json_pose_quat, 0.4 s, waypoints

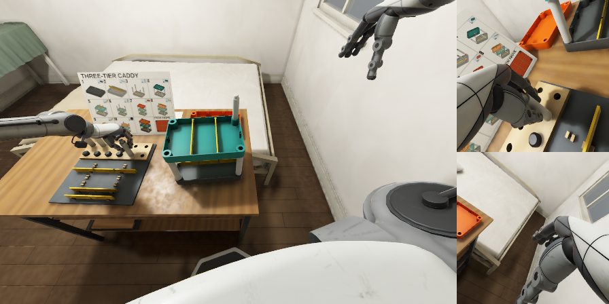R 443 -460 444, 0 0 -100, 95 -30 0, 104, tips 9 -10 133, 25 112 135, 6 113 135, -11 113 131. L 694 273 81, 0 0 -100, -59 81 0, 14, tips 16 -38 136, 27 -69 136, 6 -68 135, -11 -43 71. Base. Head -17 52. Camera 126 -23 625, 59 -18 -79, -30 -95 0
{"right": {"position": [0.443, -0.460, 0.444], "rotation": [0.001, 0.807, 0.590, 0.000], "gripper": 0.104, "thumb": [0.009, -0.010, 0.133], "index": [0.025, 0.112, 0.135], "middle": [0.006, 0.113, 0.135], "ring": [-0.011, 0.113, 0.131]}, "left": {"position": [0.694, 0.273, 0.081], "rotation": [0.001, 0.308, -0.951, -0.002], "gripper": 0.014, "thumb": [0.016, -0.038, 0.136], "index": [0.027, -0.069, 0.136], "middle": [0.006, -0.068, 0.135], "ring": [-0.011, -0.043, 0.071]}, "base": [0.000, 0.000, 0.000], "head": [-0.301, 0.901]}

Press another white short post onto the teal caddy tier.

{"right": {"middle": [0.007, 0.113, 0.135]}, "left": {"position": [0.693, 0.270, 0.221], "rotation": [0.001, 0.308, -0.952, 0.000], "gripper": 0.000, "thumb": [0.023, -0.070, 0.123], "index": [0.024, -0.054, 0.131], "middle": [0.006, -0.055, 0.130]}}
